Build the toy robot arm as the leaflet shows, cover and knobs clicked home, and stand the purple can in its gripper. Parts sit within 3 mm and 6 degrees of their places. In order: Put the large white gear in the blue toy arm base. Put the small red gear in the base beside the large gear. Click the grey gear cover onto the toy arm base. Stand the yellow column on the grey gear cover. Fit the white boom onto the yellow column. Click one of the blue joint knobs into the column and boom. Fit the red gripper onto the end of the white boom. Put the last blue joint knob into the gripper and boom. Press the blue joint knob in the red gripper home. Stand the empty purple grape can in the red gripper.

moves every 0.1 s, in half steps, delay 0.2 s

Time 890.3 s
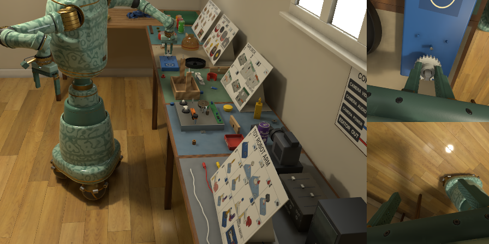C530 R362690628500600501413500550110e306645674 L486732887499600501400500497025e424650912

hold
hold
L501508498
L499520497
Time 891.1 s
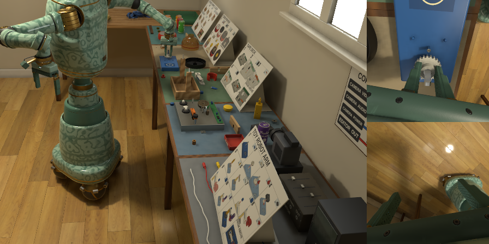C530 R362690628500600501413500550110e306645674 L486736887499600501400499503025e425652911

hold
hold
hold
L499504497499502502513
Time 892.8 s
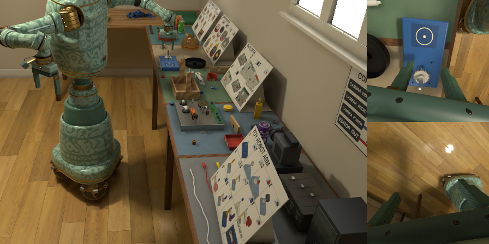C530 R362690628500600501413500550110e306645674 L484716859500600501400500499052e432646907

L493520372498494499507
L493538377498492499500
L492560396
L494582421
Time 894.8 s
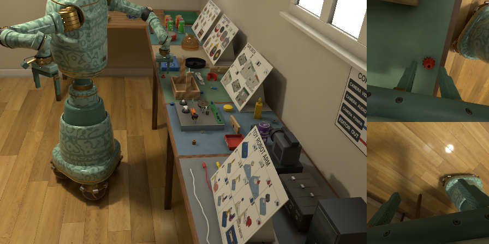C530 R362690628500600501413500550110e306645674 L481743820499600500400499492038e447664880

L498512499
hold
hold
L500500500498500499471
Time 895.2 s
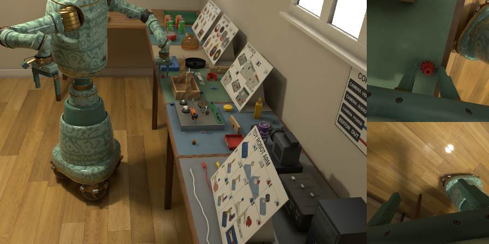C530 R362690628500600501413500550110e306645674 L480746820499600500400499492038e447666879

hold
hold
hold
hold
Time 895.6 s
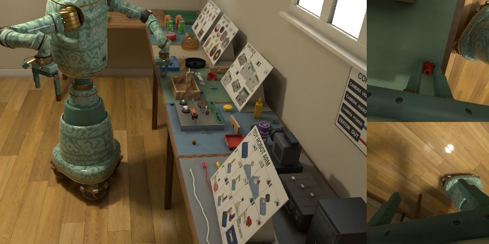C530 R362690628500600501413500550110e306645674 L481746820500600500400500492021e447666879

hold
L499498502500500500517
hold
L500500500
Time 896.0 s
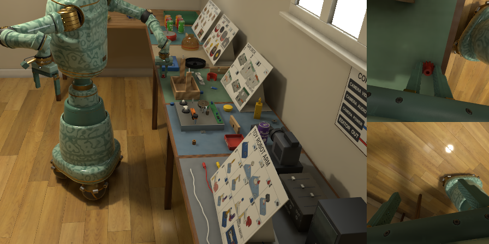C530 R362690628500600501413500550110e306645674 L480746820500600499400500492022e447666880

hold
L500490500
L500474500
L500466500500506500515
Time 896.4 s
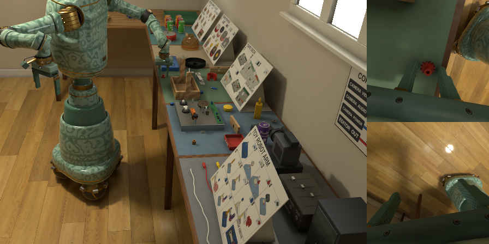C530 R362690628500600501413500550110e306645674 L480746820500600500400500492038e447665880

L500464500502518501500
L500472500502524501519
L502484501500524500500
L499494502500518500500
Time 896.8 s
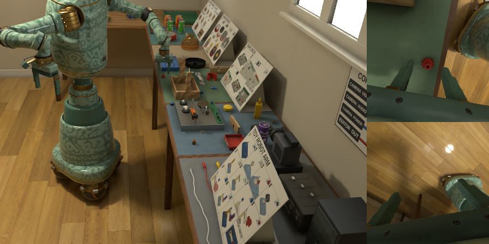C530 R362690628500600501413500550110e306645674 L481739820500600500400500500065e448662881

hold
L500500500500502500500
hold
hold
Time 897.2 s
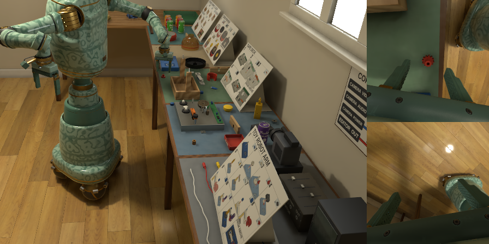C530 R362690628500600501413500550110e306645674 L481738820500600500401500511066e448662881

L498516499500500500472
L496532498e500510491
L498534499
L500526500
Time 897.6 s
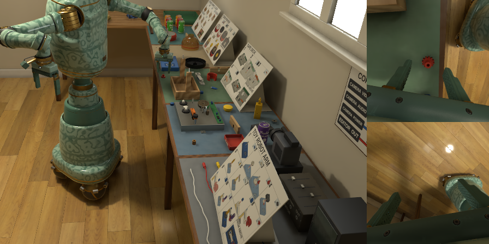C530 R362690628500600501413500550110e306645674 L480741820500600500401499511038e448663880

L500518500
L499512502
hold
hold
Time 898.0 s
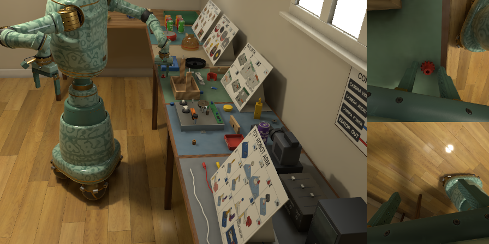C530 R362690628500600501413500550110e306645674 L480746820500600500401500511038e447665879

hold
L500500500500500500471
hold
hold
hold
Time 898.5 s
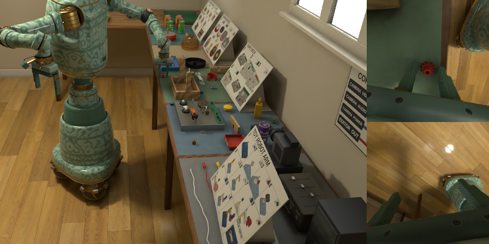C530 R362690628500600501413500550110e306645674 L480746820500600500401500511021e447665879

hold
hold
L500498500500500500516
hold
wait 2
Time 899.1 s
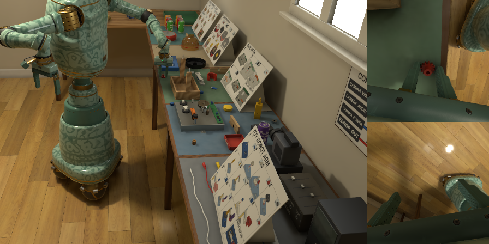C530 R362690628500600501413500550110e306645674 L480746820500600500401500511038e447665879

L500488500
L500468500
L500458500500494500528
L500466500500486500500
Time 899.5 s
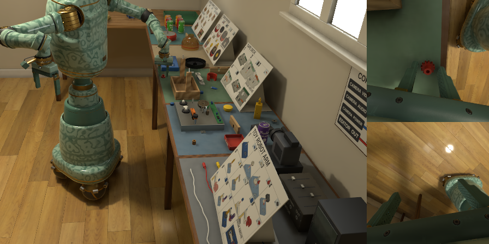C530 R362690628500600501413500550110e306645674 L480743820500600500401500511038e448664880

L500478500500484500500
hold
hold
hold
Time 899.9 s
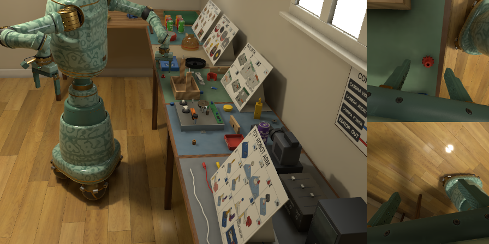C530 R362690628500600501413500550110e306645674 L481738820500600500400500502066e448661881

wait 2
L499516502500500500472
L499532502
L499534502
L497524501
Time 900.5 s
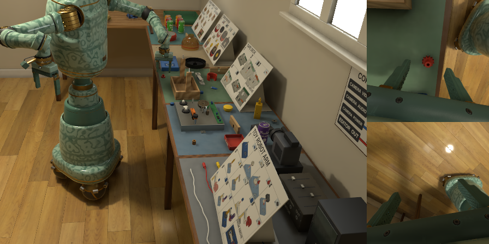C530 R362690628500600501413500550110e306645674 L480740820500600500400500502040e448663880

L498516499
L500512500
L500506500
L500502500
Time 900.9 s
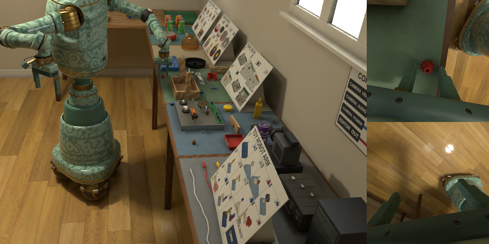C530 R362690628500600501413500550110e306645674 L480745820500600500400500502038e447665879

hold
L500500500500500500472
hold
hold
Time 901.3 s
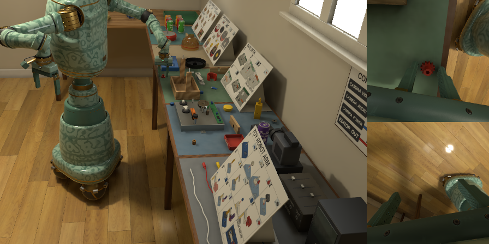C530 R362690628500600501413500550110e306645674 L480746820500600500400500502029e447665879

L499498502
hold
hold
hold
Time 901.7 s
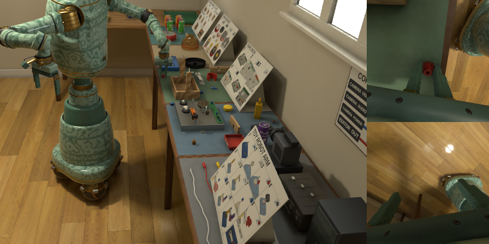C530 R362690628500600501413500550110e306645674 L480746820500600500400500502021e447665879

L500500500500500500517
hold
hold
hold
L500490500
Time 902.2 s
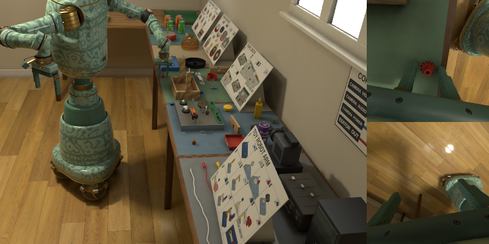C530 R362690628500600501413500550110e306645674 L480746820500600500400500502038e447665879

L500474500
L500462500498500499528
L500462500500502500500
L500472500
hold
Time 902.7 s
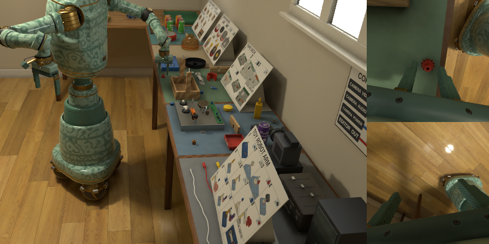C530 R362690628500600501413500550110e306645674 L480741820500600500400500502064e448662881

hold
hold
hold
hold
L497516501500500500472
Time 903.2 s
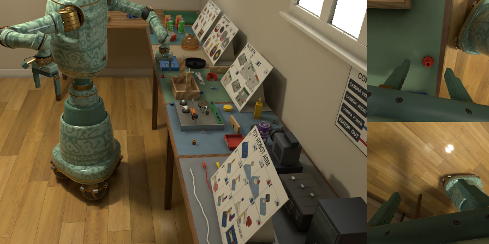C530 R362690628500600501413500550110e306645674 L480738820500600500400500503066e448661881

L497530501
L499532502
L501524503
L500518500
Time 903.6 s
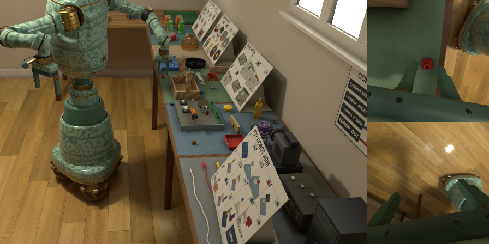C530 R362690628500600501413500550110e306645674 L480743820499600500400499503038e447664880

L500512500
L498506499
hold
hold
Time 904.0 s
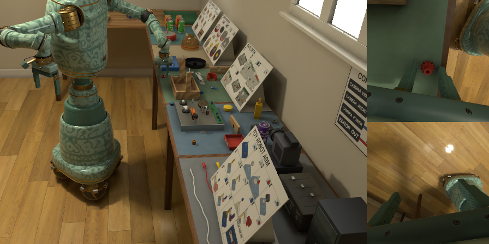C530 R362690628500600501413500550110e306645674 L480746820500600500400500503038e447665879

L500498500498500499471
hold
L500500500500500500500
hold
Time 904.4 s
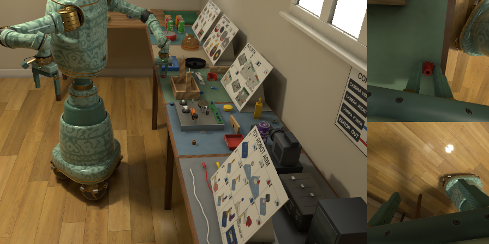C530 R362690628500600501413500550110e306645674 L480746820500600499400500503012e447665880

hold
L500502500500500500496
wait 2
L500478500
L501450503
L503418508
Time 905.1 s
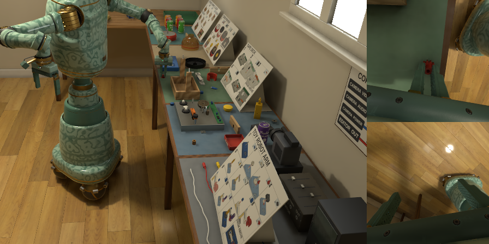C530 R362690628500600501413500550110e306645674 L480746820500600500400500503012e447665880

L502400519
L503396539
L506402565502496501500
L509424591501492503500
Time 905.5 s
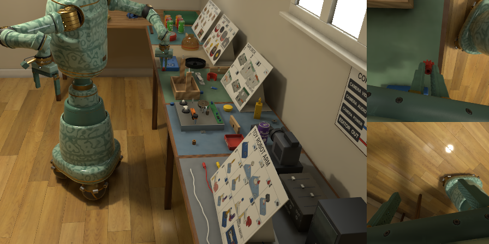C530 R362690628500600501413500550110e306645674 L481728822500600499400501503012e447654887

L511450610499490502500
L512474621499488502500
L512490626501488503500
L514506627501488503500
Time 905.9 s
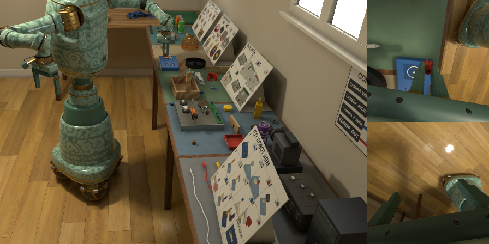C530 R362690628500600501413500550110e306645674 L483713842500600499400500497012e437647902

L513520620500488500500
L509540605500490500500
L506554588
L503554553503498499500e491508505
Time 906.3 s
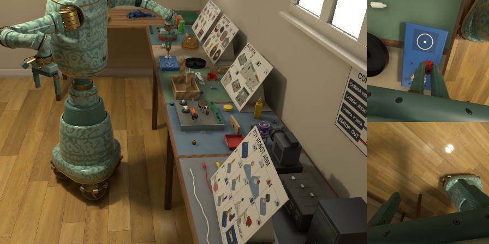C530 R362690628500600501413500550110e306645674 L486716869499600498401499488012e427647910

L502546523
L500526504
hold
L500500500
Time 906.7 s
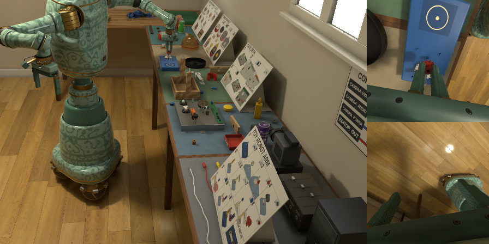C530 R362690628500600501413500550110e306645674 L487727878499600499401499487012e426649911

hold
L500500500500504500500
L500508500500524500500
L500516500499542502500
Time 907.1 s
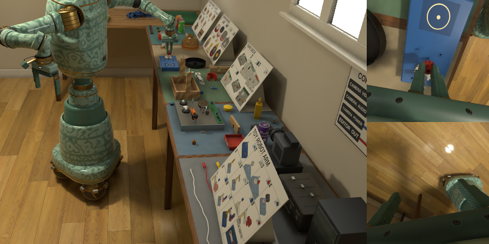C530 R362690628500600501413500550110e306645674 L487727878499600499401499488012e426649911

L500518500499534502500
L500518500
L498516499
L498516499
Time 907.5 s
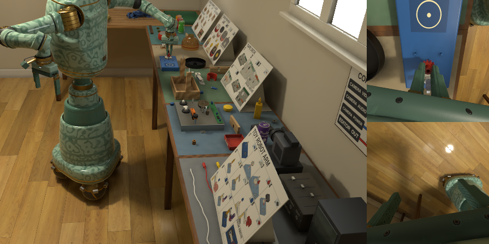C530 R362690628500600501413500550110e306645674 L487731878498600499400498509012e427651910

L500520500
L500524500
L500522500
L500516500
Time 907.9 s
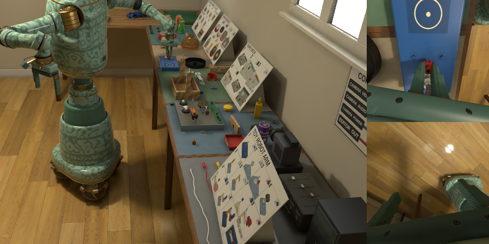C530 R362690628500600501413500550110e306645674 L487735878498600499400499509012e428653909

hold
L500502500
hold
hold
L500502500500500500514
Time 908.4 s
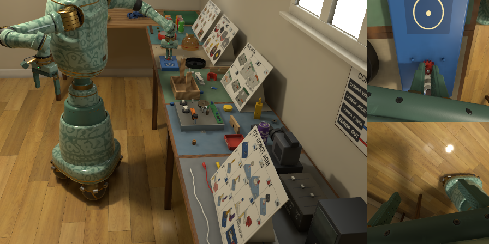C530 R361690628500600501413500550110e306645674 L487737878499600499400499509012e428653908

hold
hold
hold
L498488499
L497466496
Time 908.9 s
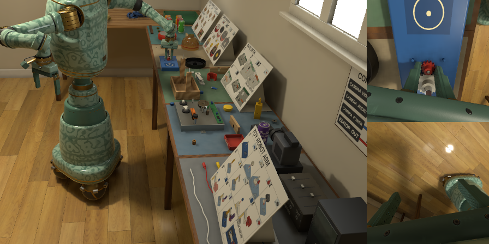C530 R362690628500600501413500550110e306645674 L487738878499600499400499509026e428654908

L496444489498492499505
L491428482500478500500
L488414479500458500515
L486404473501434498500
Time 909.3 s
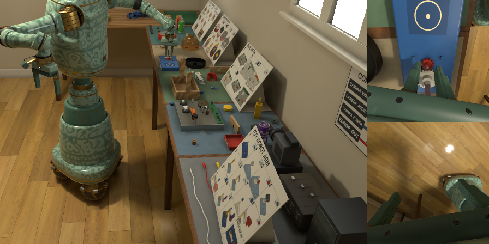C530 R362690628500600501413500550110e306645674 L486729877499600499400499504031e426649911

L485398471500422500511
L484392468500420500500
L484394468500428500508
L485400471502436501500e504458500
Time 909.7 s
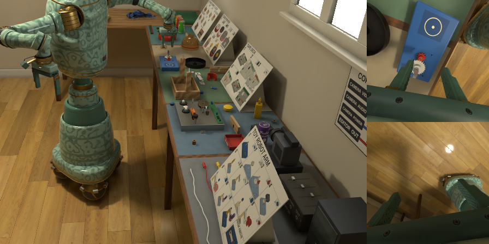C530 R362690628500600501413500550110e306645674 L483709871500600499409500458054e424642913

L487416476501446503504
L491438482499460502500
L494464488499476502500
L495484496
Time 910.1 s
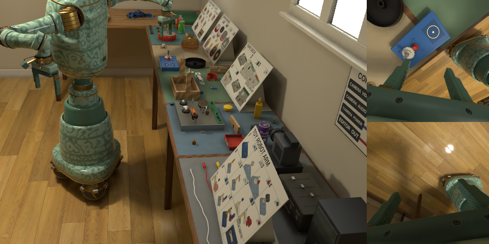C530 R362690628500600501413500550110e306645674 L480689865501600500435500424066e425635913

L498496499
L500500500500500500500
hold
hold
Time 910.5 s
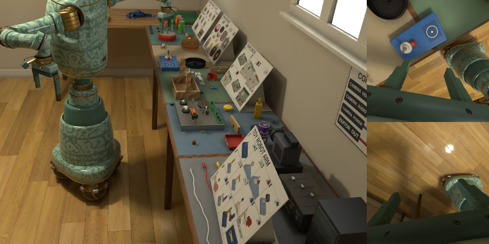C530 R362690628500600501413500550110e306645674 L480686864500600499441500419066e425634913

hold
B502498500
B504495500
B506493500
B508490500
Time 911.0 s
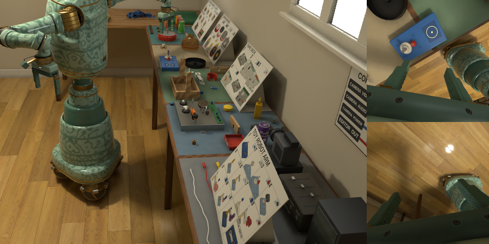C530 R362689628500600501413500550110e307645673 L480686864500600499441500419066e426634912

B511487500
B513485500
B515483499
B517480499
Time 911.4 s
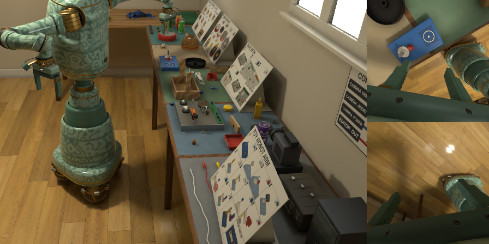C530 R366690622500600501413500550110e310645667 L484686858500600499441500419066e429634906

B518478500
B520476500
B522474500
B525471500
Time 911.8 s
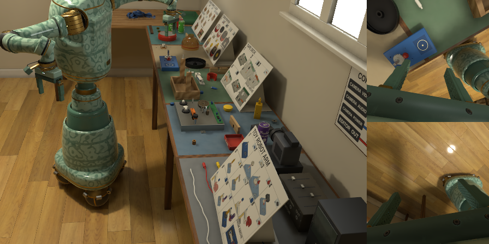C530 R371690611500600501413500550110e316645657 L490686847500600499441500419066e435634896

B526469499
B528467499
B529466500
B530465500
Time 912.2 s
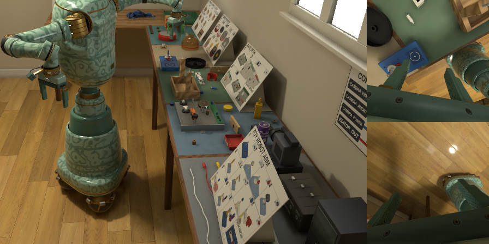C530 R380690596500600501414500550110e325645642 L499686832500600499441500419066e445634881

B532463499
B533461499
B533460500
B535459500
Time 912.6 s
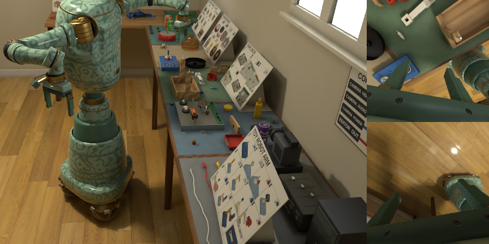C530 R390690579500600501414500550110e335645624 L510686814500600499441500419066e455634863

B536458499
B537456499
B537456500
B538455500
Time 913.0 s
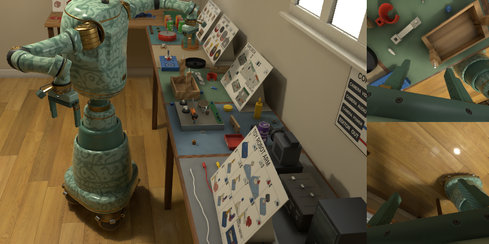C530 R402690558500600501414500550110e347645604 L522686794500600499441500420066e467634842

B538455499
B538455499
B538455499
B538454499
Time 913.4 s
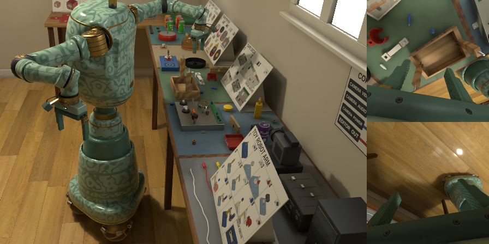C530 R415690537500600501414500551110e360645582 L535686772500600499440500420066e480634821

B539454499
B538455500
B538455500
B538456499
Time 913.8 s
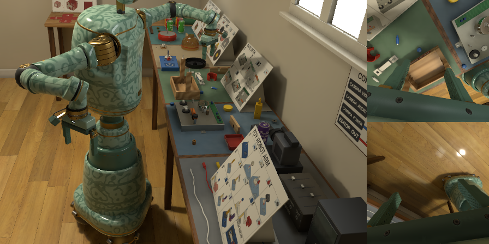C530 R427690514500600501414500551110e372645560 L548686749500600500440500420066e493634798

B537456499
B536457500
B535459500
B535459499
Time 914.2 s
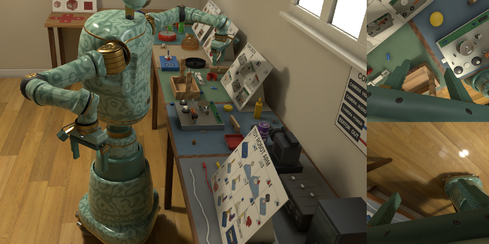C530 R439690493500600501414500551110e385645539 L560686728500600500440500420066e506634777

B533461499
B532463500
B530464500
B529465499
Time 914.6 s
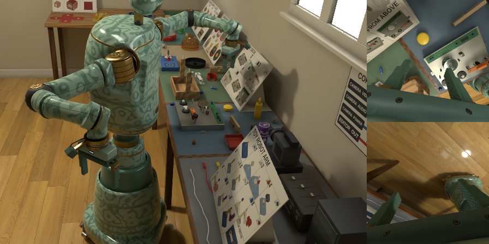C530 R450690474500600501414500551110e396645520 L572686709500600500440500420066e517634758

B528468499
B526469500
B524471500
B523473500
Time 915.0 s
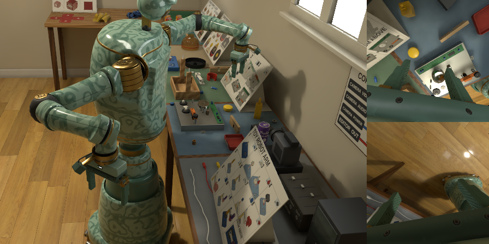C530 R459690458500600501414500551110e405645504 L581686692500600500440500420066e527634742

B521475499
B520477499
B518480500
B515482500
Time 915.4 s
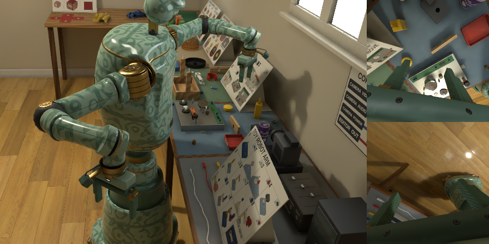C530 R466690446500600501414500551110e412645492 L588686680500600500440500420066e534634729

B513484500
B511487500
B509489500
B507492500
